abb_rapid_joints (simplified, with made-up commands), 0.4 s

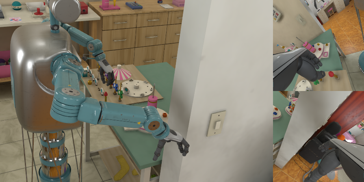R joints 66 111 -77 105 101 -37 -8, 347 -570 265, 0 0 -100, 100 0 0, 96, tips 15 -12 123, 21 106 124, 4 106 125. L joints 54 73 -74 127 70 -42 -6, 357 215 160, 1 0 -100, -52 86 0, 18, tips 15 -31 124, 21 -63 126, 4 -63 125. Torso joints 389. Base. Camera -193 -1385 1084, 37 79 -50, 92 -39 7
T_ROB_R: MoveAbsJ [65.7,110.7,-77.1,105.2,101.1,-37.4,-8.2], v10, fine, tool0;
T_ROB_R: g_MoveTo 96.0;
T_ROB_R: Set_thumb [15.0,-12.0,123.1];
T_ROB_R: Set_index [21.2,105.6,124.2];
T_ROB_R: Set_middle [4.0,106.3,125.3];
T_ROB_L: MoveAbsJ [53.6,72.7,-74.2,127.3,69.8,-41.8,-5.5], v10, fine, tool0;
T_ROB_L: g_MoveTo 17.7;
T_ROB_L: Set_thumb [15.2,-30.6,124.2];
T_ROB_L: Set_index [20.7,-63.3,125.6];
T_ROB_L: Set_middle [4.2,-63.3,125.3];
Set_torso [389.4];
Set_base [0.0,0.0,0.0];

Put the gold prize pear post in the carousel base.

T_ROB_L: MoveAbsJ [49.9,70.4,-76.2,123.1,67.8,-37.9,-8.6], v100, fine, tool0;
T_ROB_L: g_MoveTo 18.0;
T_ROB_L: Set_thumb [15.2,-31.2,124.3];
T_ROB_L: Set_index [20.7,-63.4,125.6];
T_ROB_L: Set_middle [4.2,-63.4,125.3];
